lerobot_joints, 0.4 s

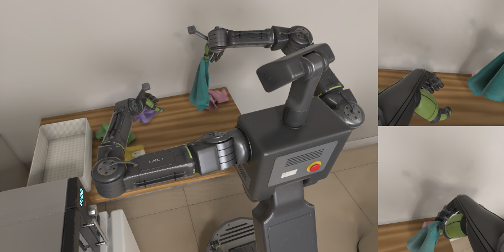R joints 115 -2 -87 81 65 -102 121, 529 87 1241, 34 20 -92, 77 -62 15, 1, tips 11 38 125, 21 53 126, 4 54 128, -13 47 122, -28 49 110. L joints 58 95 -59 114 112 -35 34, 453 331 1104, 13 -69 -71, -99 -16 -2, 47, tips 15 -16 124, 21 -78 125, 4 -77 125, -13 -78 122, -28 -80 109. Torso joints 468. Base. Camera -444 442 1863, 68 -19 -71, -29 -95 -3
{"right_j1.pos": 115.5, "right_j2.pos": -1.8, "right_j3.pos": -87.1, "right_j4.pos": 80.7, "right_j5.pos": 64.5, "right_j6.pos": -101.7, "right_j7.pos": 120.6, "right_grip.pos": 1, "right_thumb_x.pos": 10.6, "right_thumb_y.pos": 37.6, "right_thumb_z.pos": 124.9, "right_index_x.pos": 20.9, "right_index_y.pos": 52.6, "right_index_z.pos": 125.9, "right_middle_x.pos": 4.4, "right_middle_y.pos": 53.9, "right_middle_z.pos": 127.5, "right_ring_x.pos": -12.6, "right_ring_y.pos": 47.3, "right_ring_z.pos": 121.9, "right_little_x.pos": -27.7, "right_little_y.pos": 48.9, "right_little_z.pos": 109.5, "left_j1.pos": 58.0, "left_j2.pos": 94.5, "left_j3.pos": -58.6, "left_j4.pos": 113.6, "left_j5.pos": 111.9, "left_j6.pos": -34.6, "left_j7.pos": 33.7, "left_grip.pos": 49, "left_thumb_x.pos": 15.1, "left_thumb_y.pos": -15.8, "left_thumb_z.pos": 124.2, "left_index_x.pos": 20.8, "left_index_y.pos": -78.1, "left_index_z.pos": 125.1, "left_middle_x.pos": 4.1, "left_middle_y.pos": -77.4, "left_middle_z.pos": 125.0, "left_ring_x.pos": -12.7, "left_ring_y.pos": -77.8, "left_ring_z.pos": 121.8, "left_little_x.pos": -27.9, "left_little_y.pos": -80.4, "left_little_z.pos": 109.3, "t1.pos": 467.8, "forward.pos": 0.0, "left.pos": 0.0, "turn_left.pos": 0.0}

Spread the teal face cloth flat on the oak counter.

{"right_j1.pos": 119.0, "right_j2.pos": -3.3, "right_j3.pos": -91.5, "right_j4.pos": 77.3, "right_j5.pos": 71.1, "right_j6.pos": -101.2, "right_j7.pos": 129.1, "right_grip.pos": 0, "right_thumb_x.pos": 17.8, "right_thumb_y.pos": 62.4, "right_thumb_z.pos": 115.6, "right_index_x.pos": 19.9, "right_index_y.pos": 40.9, "right_index_z.pos": 121.3, "right_middle_x.pos": 4.8, "right_middle_y.pos": 43.2, "right_middle_z.pos": 122.6, "right_ring_x.pos": -12.6, "right_ring_y.pos": 47.2, "right_ring_z.pos": 121.9, "right_little_x.pos": -27.6, "right_little_y.pos": 48.9, "right_little_z.pos": 109.5, "left_j1.pos": 56.5, "left_j2.pos": 95.6, "left_j3.pos": -59.3, "left_j4.pos": 117.3, "left_j5.pos": 106.4, "left_j6.pos": -29.3, "left_j7.pos": 44.1, "left_grip.pos": 49, "left_thumb_x.pos": 15.1, "left_thumb_y.pos": -15.9, "left_thumb_z.pos": 124.2, "left_index_x.pos": 20.9, "left_index_y.pos": -78.2, "left_index_z.pos": 124.7, "left_middle_x.pos": 4.1, "left_middle_y.pos": -78.0, "left_middle_z.pos": 125.1, "left_ring_x.pos": -12.3, "left_ring_y.pos": -77.8, "left_ring_z.pos": 121.7, "left_little_x.pos": -27.8, "left_little_y.pos": -80.6, "left_little_z.pos": 109.3, "t1.pos": 467.0, "forward.pos": -0.1, "left.pos": 0.0, "turn_left.pos": 0.0}
